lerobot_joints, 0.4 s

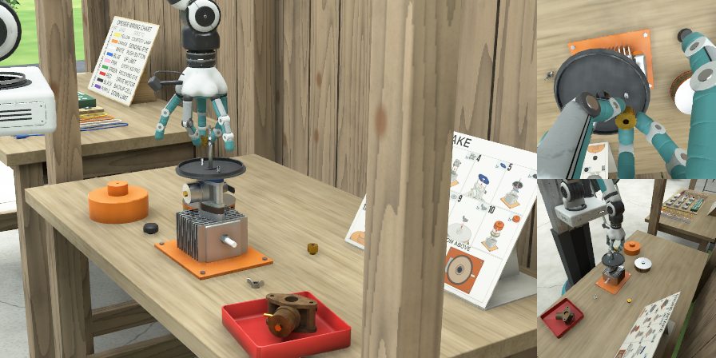R joints 1 18 128 0 35 -40, 466 -6 990, -1 0 -100, 78 63 -1, 16, tips 0 -16 147, 89 -29 145, 9 13 147, -10 13 146, -89 -29 145. Torso joints 762. Base. Camera 31 -1671 1395, 32 91 -28, 94 -33 0
{"j1.pos": 0.9, "j2.pos": 17.9, "j3.pos": 127.6, "j4.pos": 0.0, "j5.pos": 35.0, "j6.pos": -39.9, "grip.pos": 10, "thumb_x.pos": 0.0, "thumb_y.pos": -15.9, "thumb_z.pos": 146.5, "index_x.pos": 89.2, "index_y.pos": -28.8, "index_z.pos": 144.6, "middle_x.pos": 8.7, "middle_y.pos": 12.6, "middle_z.pos": 147.0, "ring_x.pos": -9.9, "ring_y.pos": 12.9, "ring_z.pos": 146.3, "little_x.pos": -89.1, "little_y.pos": -29.3, "little_z.pos": 144.8, "t1.pos": 761.5, "forward.pos": 0.0, "left.pos": 0.0, "turn_left.pos": 0.0}

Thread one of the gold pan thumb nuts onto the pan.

{"j1.pos": 0.9, "j2.pos": 20.5, "j3.pos": 128.1, "j4.pos": 0.2, "j5.pos": 31.2, "j6.pos": -41.4, "grip.pos": 1, "thumb_x.pos": 0.0, "thumb_y.pos": -7.9, "thumb_z.pos": 142.5, "index_x.pos": 88.9, "index_y.pos": -28.6, "index_z.pos": 144.7, "middle_x.pos": 4.8, "middle_y.pos": 5.5, "middle_z.pos": 143.0, "ring_x.pos": -4.9, "ring_y.pos": 8.9, "ring_z.pos": 143.2, "little_x.pos": -88.8, "little_y.pos": -29.2, "little_z.pos": 145.0, "t1.pos": 761.6, "forward.pos": -0.1, "left.pos": -0.1, "turn_left.pos": 0.0}
